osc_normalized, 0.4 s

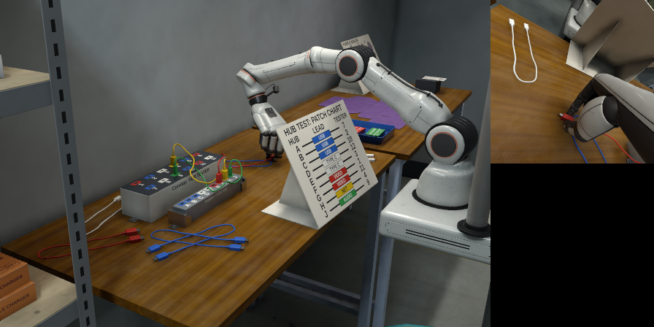R 660 -56 900, 9 -3 -100, -94 33 -10, 0, tips 20 47 176, 24 74 176, 9 61 100, -14 57 90, -30 56 80. Base. Camera -224 1517 1560, 50 -79 -36, -84 -54 1

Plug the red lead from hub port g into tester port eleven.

[0.000, 0.001, 0.071, 0.000, 0.000, 0.000, 1.00, -0.006, -0.006, 0.008, 0.005, -0.026, -0.012, 0.001, -0.002, -0.030, 0.002, 0.005, -0.033, -0.002, 0.006, -0.024, 0.000, 0.000, 0.000]
